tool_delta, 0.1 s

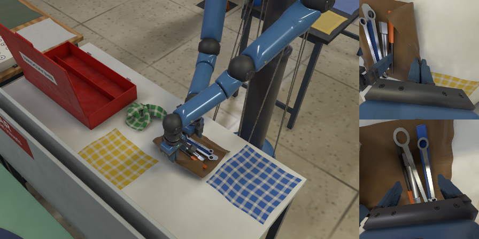R 83 1256 1077, -1 100 -2, 67 2 74, 93. L 4 1218 953, 1 100 9, -67 8 -74, 8. Base. Camera 1305, 2 72 69, 100 -3 0

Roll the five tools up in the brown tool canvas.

R497499520500501500500 L500500500500500500498 B500500500
